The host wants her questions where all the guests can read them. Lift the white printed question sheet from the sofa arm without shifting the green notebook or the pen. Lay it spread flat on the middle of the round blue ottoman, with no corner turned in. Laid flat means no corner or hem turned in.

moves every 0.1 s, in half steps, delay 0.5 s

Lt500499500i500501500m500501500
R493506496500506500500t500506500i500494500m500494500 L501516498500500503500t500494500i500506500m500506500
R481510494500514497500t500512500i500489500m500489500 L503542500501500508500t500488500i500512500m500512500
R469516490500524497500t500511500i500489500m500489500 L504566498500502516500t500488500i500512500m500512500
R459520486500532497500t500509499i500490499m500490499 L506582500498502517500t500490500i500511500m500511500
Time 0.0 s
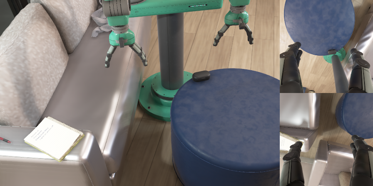C543 R471667476500600500600500502126t500425646i512574647m488574647e471575535 L583681517500600500400500498126t500575645i512426647m488426647e583565560

R453524484500536497500t500506500i500496500m500496500 L506590500499502520500t500493500i500511500m500511500
R452524482498538496500t500504500i500496500m500496500 L506596500499502520500t500495500i500511500m500511500
R452524482497540497500t500503502i500494501m500494501 L506596500499502520500t500495500i500504500m500504500
R452526482497540497500t500497500i500499500m500499500 L506594500499500520500t500494500i500504500m500504500
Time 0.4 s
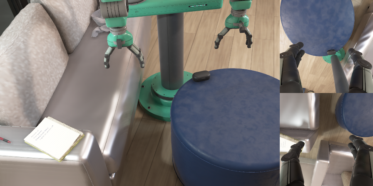C543 R467669475501600500600499492111t500435646i512564647m488564647e468577534 L584688516494600501400494499110t500564646i512437647m488437647e588570557

R452526482497540497500t500499500i500499500m500499500 L506596500499500520500t500501500i500501500m500501500
R451526484498540496500t500512500i500491500m500491500 L506596500497502521500t500495501i500509500m500509500
R451526484497538497500t500502499i500501499m500501499 L506596500497502521500t500500499i500502500m500502500
R451526484497538497500 L504594498499502520500t500497500i500501500m500501500
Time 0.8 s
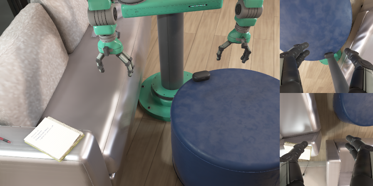C543 R456674471504600499593496462098t500441647i512556647m488556647e461582531 L585710516479598501402479501091t500556646i512448647m488448647e602586550

R452524482497538497500 L502598501500502521500t500486499i500508500m500508500
R451524484497540497500i500503500m500503500 L503596500499500520500t500497500i500498500m500498500
R451526484496540499500 L506598502500500518500
R452526485496538499500 L507592501500502518500e496604483
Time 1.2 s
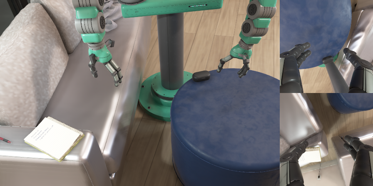C543 R447679468505600497580494441088t500447647i512552647m488552647e454588529 L586727516466594501406466502083t500553646i512453647m488453647e616606546

R453524484496538499500 L507586498498502517500e499594473
R453524484497538500500 L503576500498500514500e498584475
R453526484497538500500 L501554498498500509500
R452528485496538499500 L498524499
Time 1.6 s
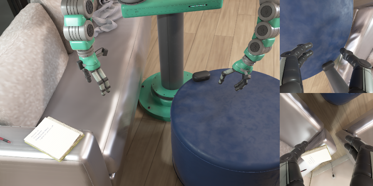C543 R437684464506600493560491421099t500442645i512557646m488557646e448595527 L586747516452588502412452502077t500548646i512453647m488453647e620630544

R451526484496540499500
R452522482494540500500
R452526482494538500500 L500500500
R451528484494538500500
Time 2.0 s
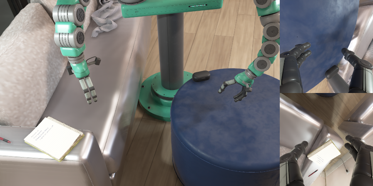C543 R426690460504599489533489406099t500442645i512558647m488558647e444602525 L587763516443582503418443503082t500550646i512451647m488451647e619647539

R450524481496540502500
R455528482496540502500
R453526484495540503500
R452528485496538502500
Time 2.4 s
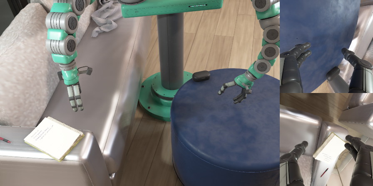C543 R417695457502599486509486401099t500442645i512558647m488558647e441611523 L587763516443582502418443503082t500550646i512451647m488451647e619648539

R450524481495538503500
R452528482496538502500
R458526485496536502500
R462522486496532502500
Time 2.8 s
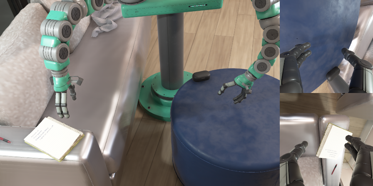C543 R406700453496599483478483404099t500442645i512558647m488558647e438624521 L587763516443582502418443503082t500550646i512451647m488451647e619648539

R475514489496522502500
R485504493
hold
L500500500
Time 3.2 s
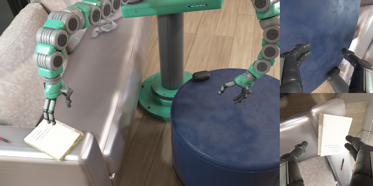C543 R396706450491598483454481413099t500442645i512558647m488558647e431637519 L587763516443582502418443503082t500550646i512451647m488451647e619648539

R500500500
hold
hold
R498522509504500498500e492496501
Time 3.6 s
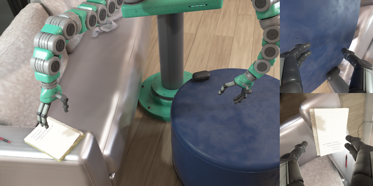C543 R394707449489598482448479417099t500442645i512558647m488558647e428639518 L587763516443582502418443503082t500550646i512451647m488451647e619648539

R496546517507500495500e483494501
R490562523507500495500
R494564519505500497500
R497562513504500498500
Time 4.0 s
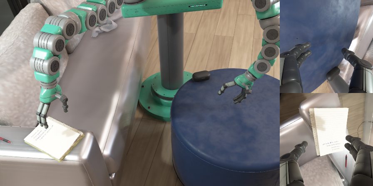C543 R394707449489598482448479417099t500442645i512558647m488558647e428639518 L587763516443582502418443503082t500550646i512451647m488451647e619648539

R499550507
R499536504
R499528504
R502524504e494508500
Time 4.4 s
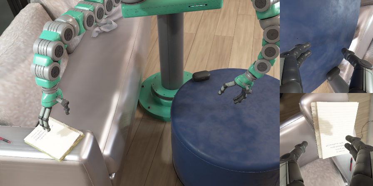C543 R392718453491599487447484416099t500442645i512558647m488558647e425641519 L587763516443582502418443503082t500550646i512451647m488451647e619648539

R502520501e494504500
R500512500e494500500
R502508501501500498500
hold
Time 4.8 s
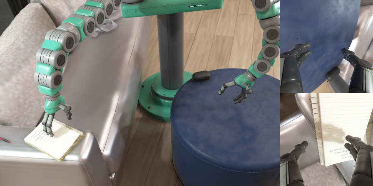C543 R392726454492599487447485416099t500442645i512558647m488558647e425646519 L587763516443582502418443503082t500550646i512451647m488451647e619648539

hold
R503506505501500498500
R506504511500500500500i500498501m500498501
R508504515499500502500
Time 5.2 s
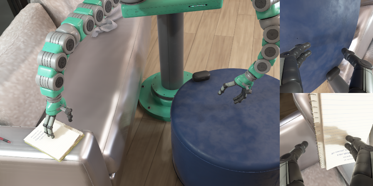C543 R392728454491599486447484416100t500442645i512559646m488559646e424644519 L587763516443582502418443503082t500550646i512451647m488451647e619648539

R513504522499500502500i500496501m500496501
R515506526499500502500i500496501m500496501
R518506526496500502500i500495501m500495501
R516506524496500502500i500494501
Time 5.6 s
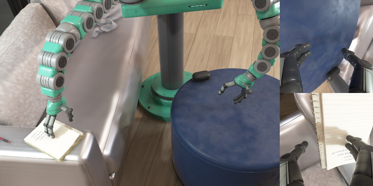C543 R393729455491598485448483417102t500442645i512561646m488561646e425640519 L587763516443582502418443503082t500550646i512451647m488451647e619648539

R516506524496500502500
R516506524497500503500i500494500m500494500
R514506523497500503500
R510504513m500494500
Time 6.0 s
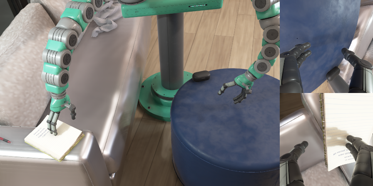C543 R395729459489598482448478417101t500442645i512560647m488560647e427630522 L587763516443582502418443503082t500550646i512451647m488451647e619648539

R505502507i500495501m500495501
hold
R500502500
Rt500509500
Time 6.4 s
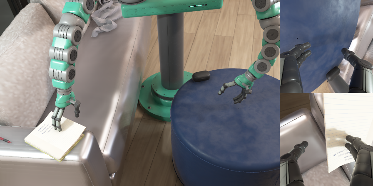C543 R399730464486596477449473418099t500441645i512558646m488558646e428624525 L587763516443582502418443503082t500550646i512451647m488451647e619648539

Rt500527501
Rt500524502
Rt500530497
Rt500528495
Rt500526493
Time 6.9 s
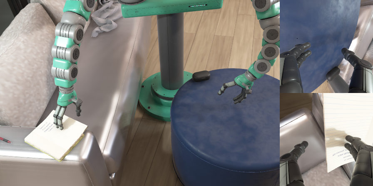C543 R399730464485596477449473418098t500442645i512557646m488557646e429623526 L587763516443582502418443503082t500550646i512451647m488451647e619648539

Rt500522494
Rt500520493
Rt500516495
Rt500510496
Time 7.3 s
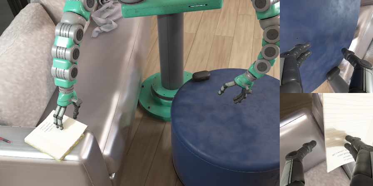C543 R399730464485596477449473418062t500478644i512557646m488557646e429623526 L587763516443582502418443503082t500550646i512451647m488451647e619648539

hold
hold
R498492499500500500500t500482510i500497500m500497500
R498480496496500502500i500494500m500495500
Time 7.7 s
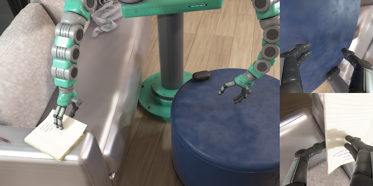C543 R399730464485596477449473418039t500501638i512557646m488557646e429623526 L587763516443582502418443503082t500550646i512451647m488451647e619648539

R495470493495500503500m500495500
R495470493495500503500i500495500m500495500
R497470495495500503500i500494500m500495500
R497472495492500503500i500494500m500495500
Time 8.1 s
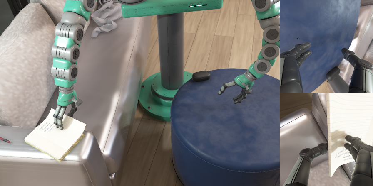C543 R399729465485596477449473418034t500505637i512556647m488556647e429623526 L587763516443582502418443503082t500550646i512451647m488451647e619648539

R495472493493500505500i500494500m500495500
R495474493495500503500i500495500m500495500
R495474490495500503500i500495500m500495500
R494476492495500503500i500495500m500495500
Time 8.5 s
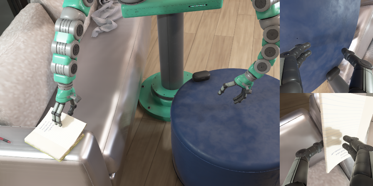C543 R398723463483595473450468420043t500490645i512550646m488550646e429618528 L587763516443582502418443503082t500550646i512451647m488451647e619648539

R495476490495500503500i500495500m500495500
R495476490495500503500i500495500m500495500
R494478492i500495500m500495500
R494480492497500503500i500495500m500495500
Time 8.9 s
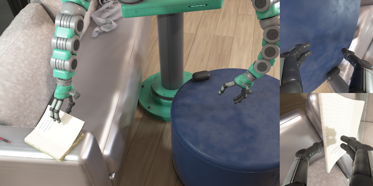C543 R397717462480593468451462422037t500489645i512543646m488544646e429613529 L587763516443582502418443503082t500550646i512451647m488451647e619648539

R497486495i500495500m500495500
Ri500495500m500495500
Ri500495500m500495500
Ri500495500m500495500
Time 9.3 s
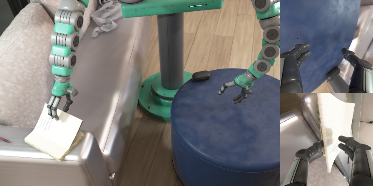C543 R396713460478591465452459423031t500489645i512537646m488538646e429610530 L587763516443582502418443503082t500550646i512451647m488451647e619648539

Ri500494500m500493500
Ri500489502m500489502
Ri500489502m500489502
Ri500488501m500488501
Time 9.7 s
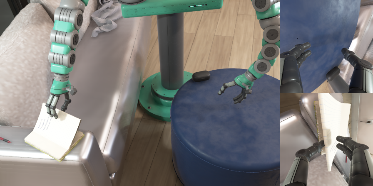C543 R396711459477591465452458423026t500489645i512532646m488533647e430609531 L587763516443582502418443503082t500550646i512451647m488451647e619648539

Ri500487498m500486498
Ri500490498m500489498
hold
hold
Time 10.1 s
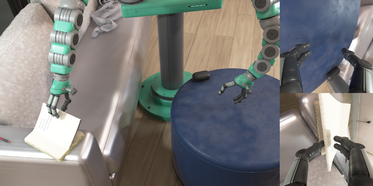C543 R396711459477591465452458423015t500489645i512521648m488522648e430609531 L587763516443582502418443503082t500550646i512451647m488451647e619648539

hold
hold
R499474504501496498500
R502446510501492498500
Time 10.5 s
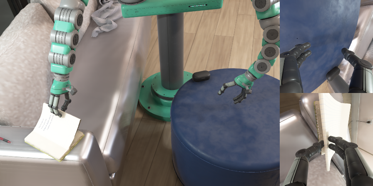C543 R396711459477591465452458423005t500489645i512511647m488511647e430609531 L587763516443582502418443503082t500550646i512451647m488451647e619648539

R504420514503486497500
R508412518505482497500
R514416523505478497500
R522426527505474497500
R535456530504468498500
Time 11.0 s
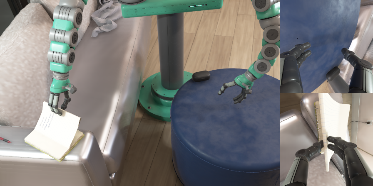C543 R396704460479591464455458421004t500489645i512510646m488510647e429605532 L587763516443582502418443503082t500550646i512451647m488451647e619648539

R548486530504462498500
R565498529503460500500
R577502527501460498500
R590506527501458498500
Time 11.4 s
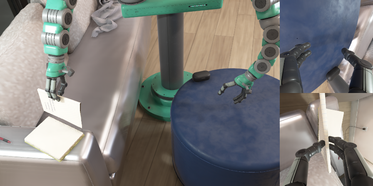C543 R399689464486592464466461415004t500489645i512510646m488510646e428591540 L587763516443582502418443503082t500550646i512451647m488451647e619648539

R596504527501458498500
R603504528501460498500
R605504525501460498500
R609504523501458498500
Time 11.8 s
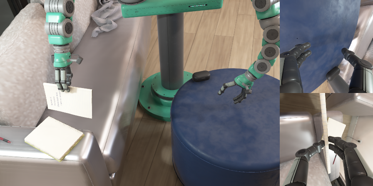C543 R412687470495592462490462408004t500489645i512510646m488510646e429585546 L587763516443582502418443503082t500550646i512451647m488451647e619648539

R614506524501458498500
R614504524501460498500
R614506524501460498500
R614508527503458497500
